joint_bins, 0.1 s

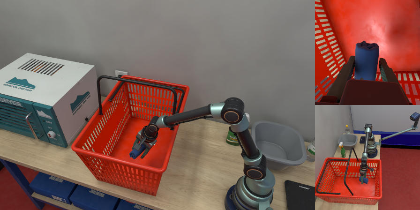R joints 4 25 102 32 106, 510 -34 1022, 36 -2 -93, -88 33 -35, 46. Camera 240 541 1860, 23 -72 -66, -95 -31 1

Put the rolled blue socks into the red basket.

128 142 122 127 130 140
